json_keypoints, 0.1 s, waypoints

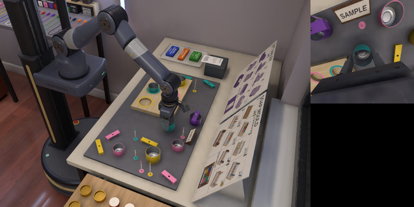R 632 -108 55, 1 1 -100, 0 -100 -1, 53. Base. Camera 915 -949 971, -29 69 -67, 92 38 0
{"arm": {"points": [630.8, -108.4, 175.2, 631.7, -71.4, 55.4, 631.9, -144.2, 55.0]}, "base": [0.0, 0.0, 0.000]}

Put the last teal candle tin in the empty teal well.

{"arm": {"points": [625.9, -99.3, 192.4, 627.1, -63.8, 72.6, 627.4, -133.7, 72.3]}, "base": [0.1, -0.7, 0.000]}
